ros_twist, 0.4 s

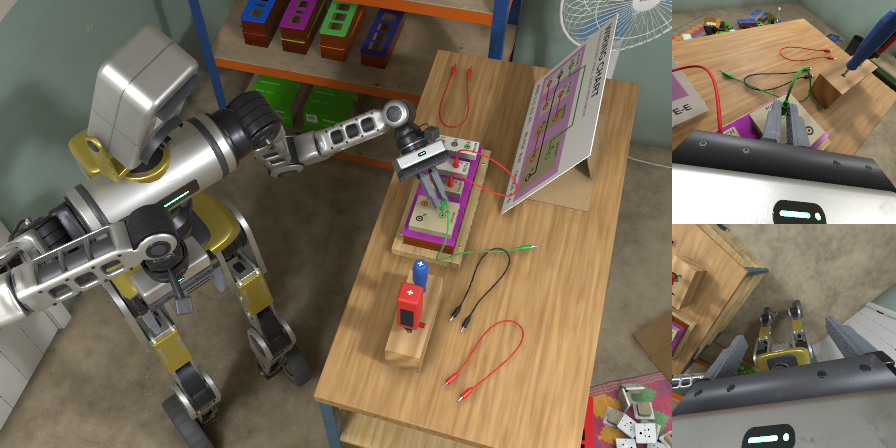R 330 -91 404, 0 0 -100, 0 -100 0, 110. L 290 497 113, 85 -17 -50, -20 -98 0, 9. Base. Camera 1011 -212 1505, -48 30 -82, 61 79 -7

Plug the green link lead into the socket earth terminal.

right_twist: {linear: {x: 0.000, y: 0.000, z: 0.000}, angular: {x: 0.00, y: 0.00, z: 0.00}}
right_gripper: {position: 0.110}
left_twist: {linear: {x: 0.017, y: 0.009, z: 0.000}, angular: {x: 0.00, y: 0.00, z: 0.00}}
left_gripper: {position: 0.000}
cmd_vel: {linear: {x: 0.000, y: 0.000}, angular: {z: 0.000}}
